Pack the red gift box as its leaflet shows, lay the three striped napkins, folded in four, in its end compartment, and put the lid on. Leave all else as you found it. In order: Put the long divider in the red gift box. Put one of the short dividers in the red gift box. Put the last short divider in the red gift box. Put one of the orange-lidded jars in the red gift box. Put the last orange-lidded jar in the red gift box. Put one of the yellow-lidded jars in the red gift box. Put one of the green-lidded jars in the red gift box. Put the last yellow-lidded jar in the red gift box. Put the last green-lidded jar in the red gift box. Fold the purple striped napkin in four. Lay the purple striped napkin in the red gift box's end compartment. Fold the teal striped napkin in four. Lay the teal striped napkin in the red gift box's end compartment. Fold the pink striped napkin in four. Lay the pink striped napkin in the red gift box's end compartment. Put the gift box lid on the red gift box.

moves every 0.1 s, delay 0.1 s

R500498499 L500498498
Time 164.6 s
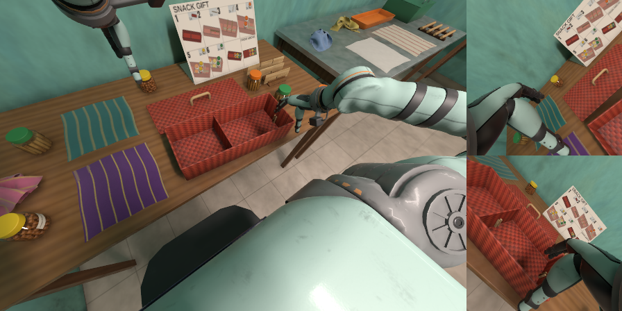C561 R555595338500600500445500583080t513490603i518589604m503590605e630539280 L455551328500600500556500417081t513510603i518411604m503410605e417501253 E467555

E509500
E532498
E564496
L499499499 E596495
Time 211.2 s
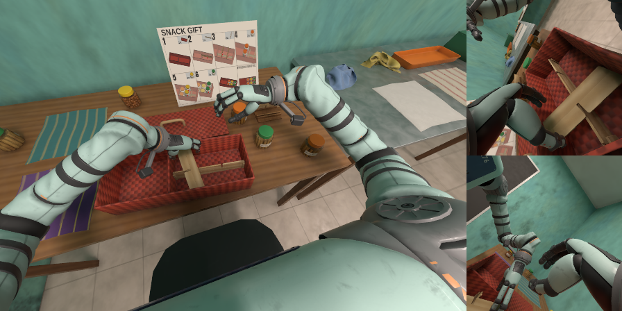C559 R502571321431571484431430484030t513518604i518560605m503561605e604587300 L470611317487597519410496457064t513499604i518423605m504422605e400589257 E483552

L498507500
L498508501
L498509501
L498509500
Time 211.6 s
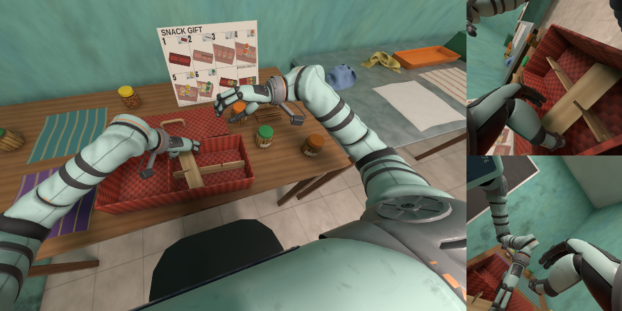C559 R502571321431571484431430484030t513518604i518560605m503561605e604587300 L469614317487597519410496457064t513499604i518423605m504422605e400591255 E483552

L498508500
L498507501
L499504500
hold
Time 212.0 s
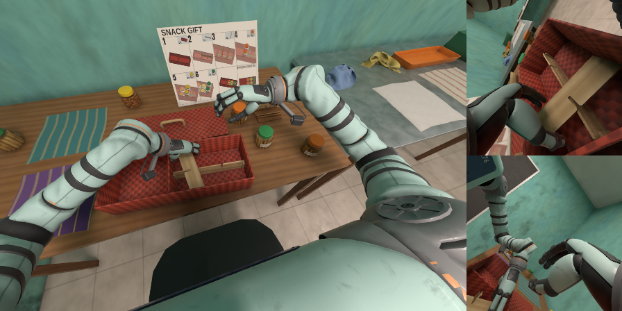C559 R502571321431571484431430484030t513518604i518560605m503561605e604587300 L468618318487597519410496457064t513499604i518423605m504422605e401593254 E483552

L500499499
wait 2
Lt500494500i500505500m500505500
hold
Lt500494500m500505500
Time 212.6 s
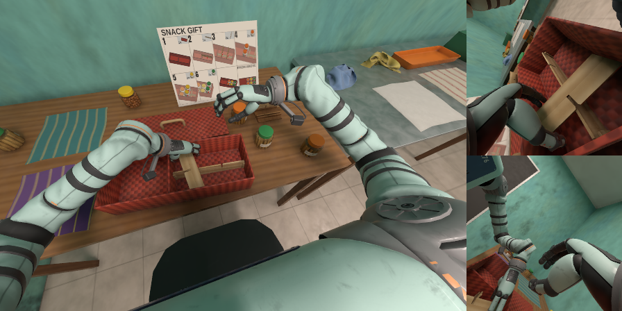C559 R502571321431571484431430484030t513518604i518560605m503561605e604587300 L468619318487597519410496457062t513498604i518424605m504423605e401593253 E483552

Lt500495500i500505500m500505500
Lt500495500i500505500m500505500
Lt500495500i500505500m500505500
Lt500495500i500505500m500505500
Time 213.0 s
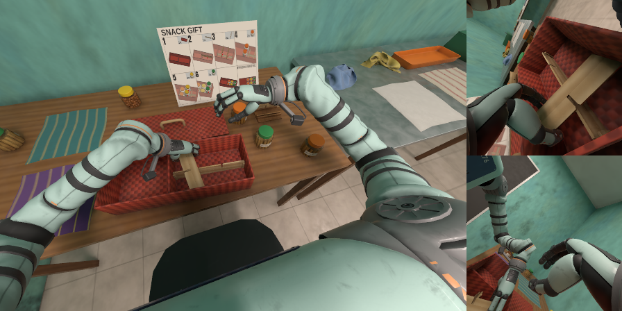C559 R502571321431571484431430484030t513518604i518560605m503561605e604587300 L468619318487597519410496457048t513491604i518430605m504430605e401593253 E483552

Lt500501500i500502500m500505500
Lt500497500m500501500
Lt500493500i500503500m500500499
Lt500490499i500505499m500500499
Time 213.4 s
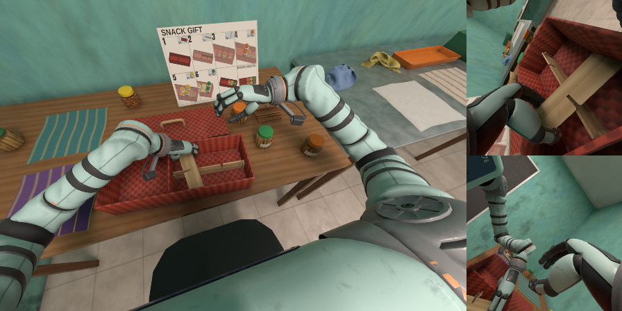C559 R502571321431571484431430484030t513518604i518560605m503561605e604587300 L468619318487597519410496457043t513490604i518433605m504435605e401593253 E483552

Lt500492499
Lt501492499i500507499m500504500
Lt501492499
Li500507500m500504500
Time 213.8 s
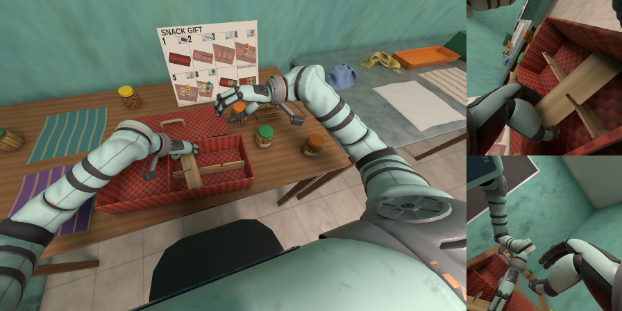C559 R502571321431571484431430484030t513518604i518560605m503561605e604587300 L468619318487597519410496457036t512484604i518435605m504435604e401593253 E483552

Lt501491499
Lm500502500
Li499507499
L500497499
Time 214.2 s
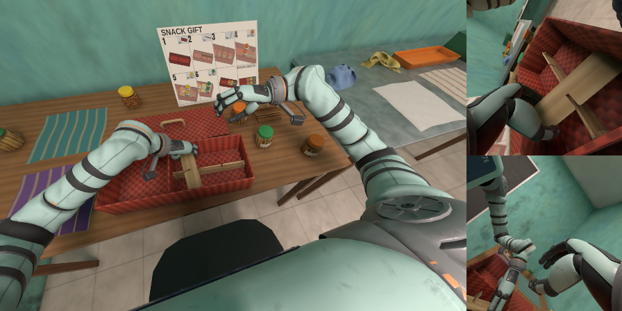C559 R502571321431571484431430484030t513518604i518560605m503561605e604587300 L468619318487597519410496457034t512484604i518436605m504439604e401593253 E483552

L500495499
L499494499t500493499i500505500m500503500
L499493500i500504500
L500492500t500494499m500503500
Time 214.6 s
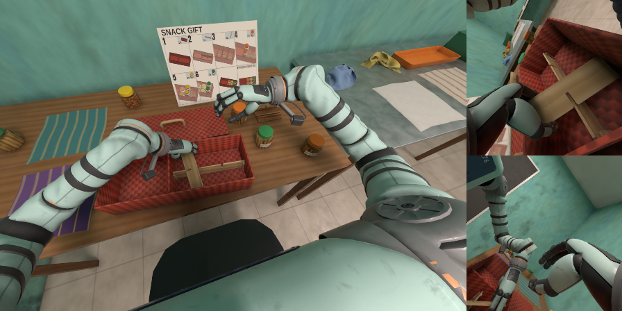C559 R502571321431571484431430484030t513518604i518560605m503561605e604587300 L468618318487597519410496457023t513478604i517443604m504441605e401593254 E483552

L500492500t501493498i500504499m500503499
L500493500i500504500m500503500
L500493499t500496500i500503500
L499495499t500498500m500502500
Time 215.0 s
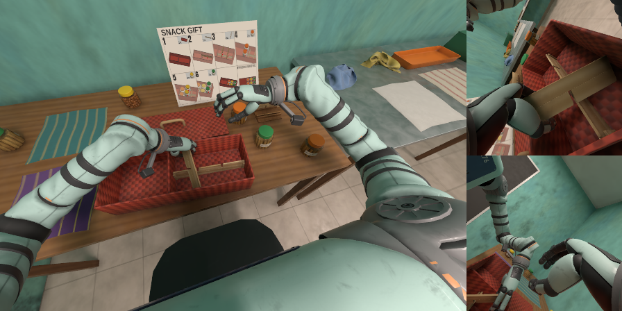C559 R502571321431571484431430484030t513518604i518560605m503561605e604587300 L468615319487597519410496457013t514471602i517447604m504445604e400591255 E483552

L499497499t499505502i500499501m500500501
Lt499501502i500502501m500503501
hold
Lt500497501i500505500m500505500
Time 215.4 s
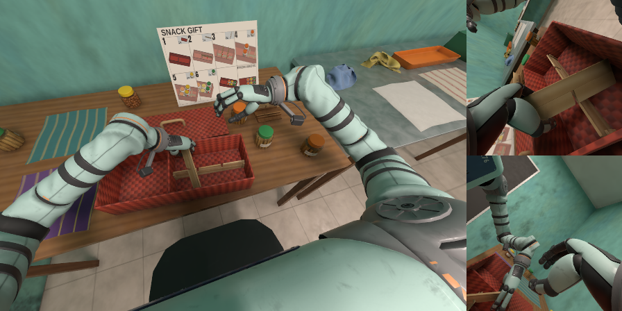C559 R502571321431571484431430484030t513518604i518560605m503561605e604587300 L468614318487597519410496457013t513473604i517448605m504446605e400590256 E483552

R499500497t500501500m500499500 Lt500495500i500505500m500505500
R498503495502498499500t500509498i500495499m500497499 Lt500498500i500505500m500505500
R497507492503497499500t500502500i500499500m500499500 Lt500500499i501500500m500505500
R495510490504496498500t500510498i500494499m500496499 Lm500505500
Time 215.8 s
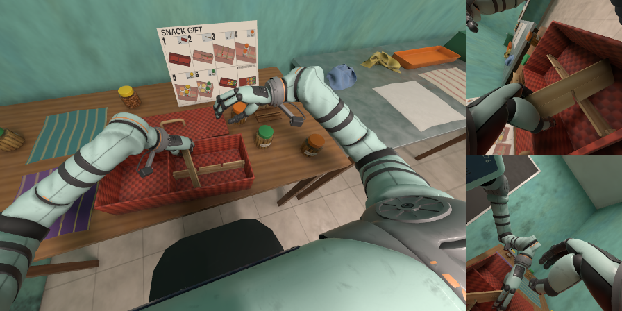C559 R502572320432572484430430482027t513520604i518559605m503560605e604588300 L468614318487597519410496457005t513470605i517453606m504452606e400590256 E483552

R494512489505495497500t499497501i500501501m500499501 Lt500497499i500502499m500500499
R494514487506494497500t500503500i500498500m500498500 Lt501493499i499505499m500500499
R493516485507494496500t500495502i500503501m500501501 Lt500499500i500502500m500503500
R493517485508494496500t500496501m500501500 Li500501500m500500501
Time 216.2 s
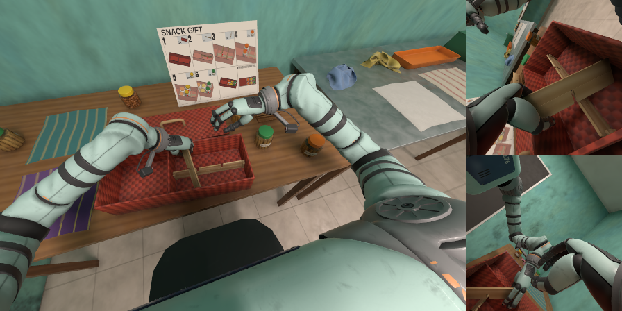C559 R500578315436575485430434472021t513524604i518557605m503558605e602590299 L468614318487597519410496457001t513468604i518455605m504455605e400590256 E483552

R493517484508493496500 Lt500497499i500502499m500502499
R493517484507493496500 Lt501492497i499505498m500502498
R493517485507493496500 Lt501491497
R493517485507493496500
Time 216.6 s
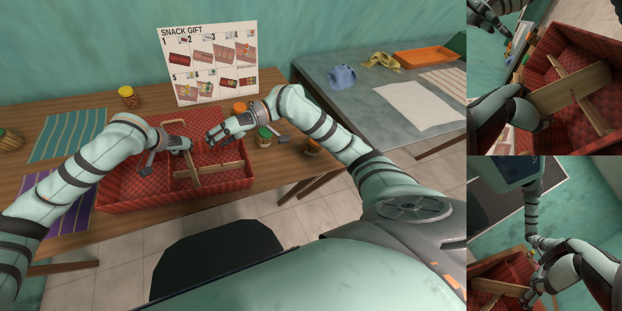C559 R497587309442580488430443458026t513520605i518559605m503559605e599592300 L468614318487597519410496457000t513466603i517457604m504457604e400590256 E483552

R493518484507493496500 Lt500497499i500502499
R492518484507493496500 Lt500500501i501501500m500499501
R491519486507494496500
R488521490506495496500
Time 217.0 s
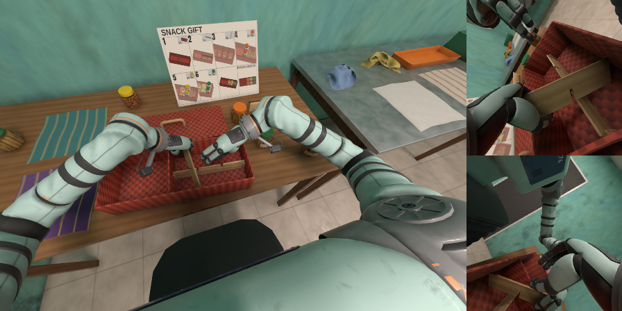C559 R494596302448585491432452445026t513520605i518559605m503559605e596594301 L468614318487597519410496457000t513465603i517457605m504458604e400590256 E483552

R485521495505496497500 Lt501498499i500502499m500501500
R484519499
R485516502 Li499502499
R487513503
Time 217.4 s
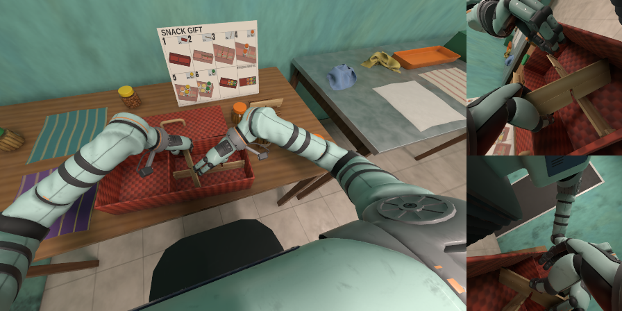C559 R488606300451587494434459437026t513520605i518559605m503559605e590597301 L468614318487597519410496457000t513466604i518457605m504457605e400590256 E483552

R490510503
R493507502
R496504501
hold
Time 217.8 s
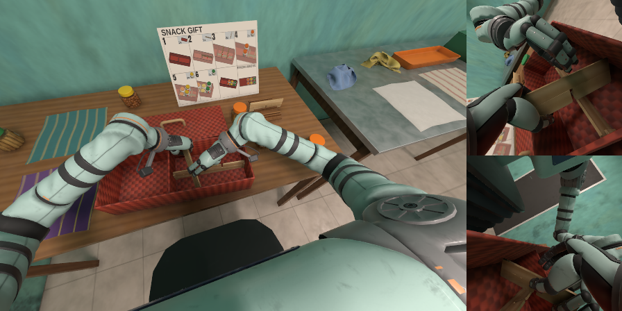C559 R483611302451587494434459438026t513520605i518559605m503559605e585600301 L468614318487597519410496457000t513466604i517457605m504458605e400590256 E483552

hold
R500498499
hold
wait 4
R499498499502501500500
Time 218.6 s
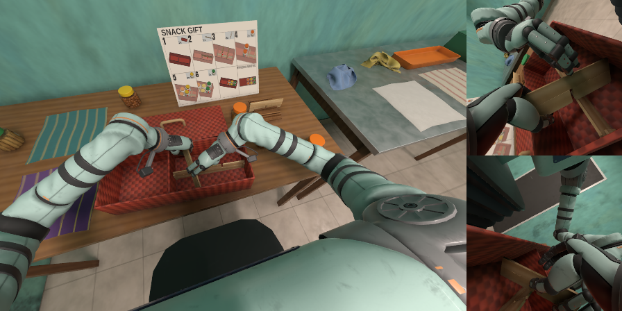C559 R482611302451587494434459438026t513520605i518559605m503559605e584600301 L468614318487597519410496457000t513466604i517457605m504458605e400590256 E483552

R498498499503502500500
R499499499503502499500
R499499498503502499500
R499498498503502500500
